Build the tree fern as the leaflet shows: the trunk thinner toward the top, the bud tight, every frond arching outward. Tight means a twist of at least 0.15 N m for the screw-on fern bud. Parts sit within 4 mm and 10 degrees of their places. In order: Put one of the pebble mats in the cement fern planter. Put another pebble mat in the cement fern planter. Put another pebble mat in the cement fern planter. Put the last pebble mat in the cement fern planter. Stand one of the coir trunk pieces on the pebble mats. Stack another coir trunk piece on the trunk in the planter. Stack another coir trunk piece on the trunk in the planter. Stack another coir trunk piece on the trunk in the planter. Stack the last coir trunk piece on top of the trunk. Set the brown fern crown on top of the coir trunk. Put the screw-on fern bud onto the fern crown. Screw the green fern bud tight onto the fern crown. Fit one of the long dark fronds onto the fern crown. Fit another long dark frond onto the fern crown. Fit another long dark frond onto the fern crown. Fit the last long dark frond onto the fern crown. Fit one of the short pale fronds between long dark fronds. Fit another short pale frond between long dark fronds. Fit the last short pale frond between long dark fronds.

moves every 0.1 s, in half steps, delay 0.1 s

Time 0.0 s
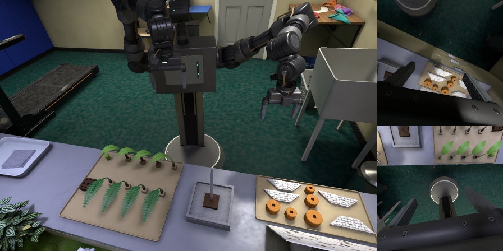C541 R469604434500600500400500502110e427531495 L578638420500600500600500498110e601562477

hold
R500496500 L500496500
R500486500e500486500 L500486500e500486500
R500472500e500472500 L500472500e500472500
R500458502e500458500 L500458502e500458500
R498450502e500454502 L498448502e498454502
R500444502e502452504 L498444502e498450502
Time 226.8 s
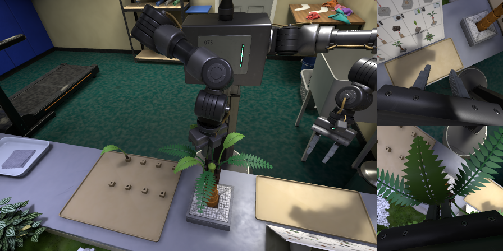C541 R501632368493599511585500553004e468542407 L596643370468591472434500575043e669565421

hold
R498506502
R498514502
R498522500
R498520500
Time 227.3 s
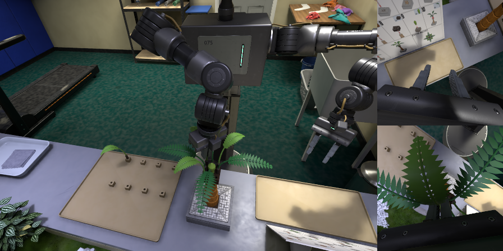C541 R501635368493599511585500553004e467544407 L596643370468591472434500575043e669565421

hold
hold
R498504502502500500510
R498504500502500500507
hold
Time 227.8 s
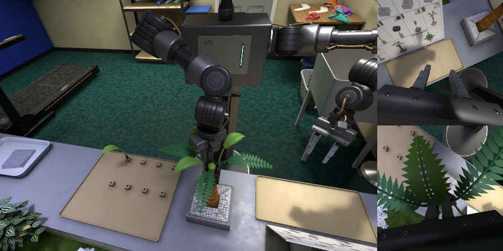C541 R501636369493599511585500553014e467545406 L596643370468591472434500575043e669565420

hold
R502496502
R502474500
R504448496
R504416496
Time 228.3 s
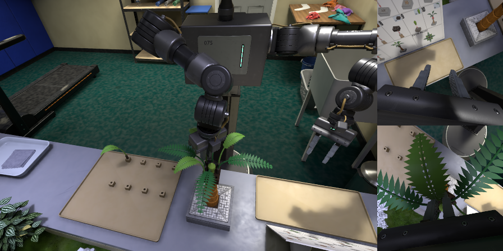C541 R501632368493599511585500553011e468542407 L596643370468591472434500575043e669565420

R502394498
R496382502500498500500
R485390510500494500500
R453434527500482500500
R418486543500468500500
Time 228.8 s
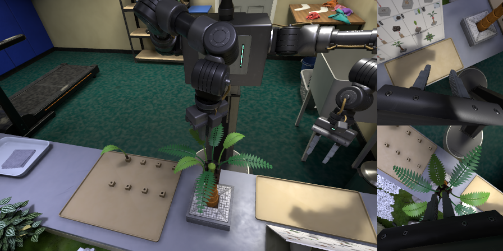C541 R499607370493599510582500557011e469527416 L597643370468590472434500575043e669565420

R395530554500460498500
R393546556500460498500e378490521
R397552556500462498500e386498523
R403550555500460498500e396502525
R407550554502460498500
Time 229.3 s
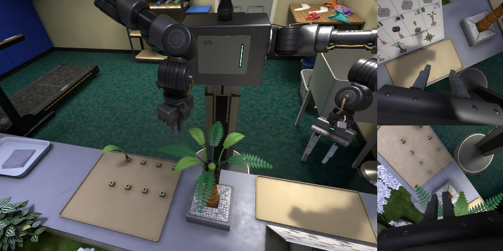C541 R474617383491599507558500581011e439525421 L596643370468591472434500575043e669564420

R404552557502460498500
R399552555502462498500e393534530
R399552555500462498500e393540534
R401552555500460498500e392550538
R402552557500460498500e394554546
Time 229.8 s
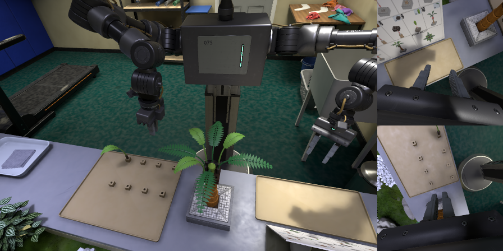C541 R449630396491600504528499596011e414533429 L596643370468591472434500575043e669564420

R403550555502462498500e403554551
R401552555502460500500e410548558
R401552555502460500500e417544566
R401552555502460498500e414558574
R401550555502462498500e413570584
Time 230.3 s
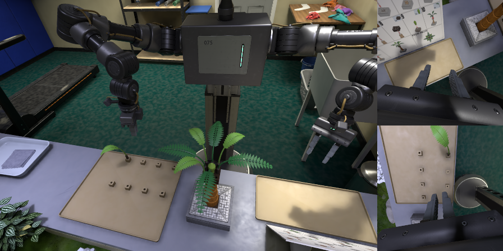C541 R426643410492600502494498600011e391545444 L596643370468591472434500575043e669564420

R402552557502460500500e421568589
R403556555500462500500e437560589
R411560552500464500500e447562586
R428572542502470500500e457574567
R447584530502478500500e469578546
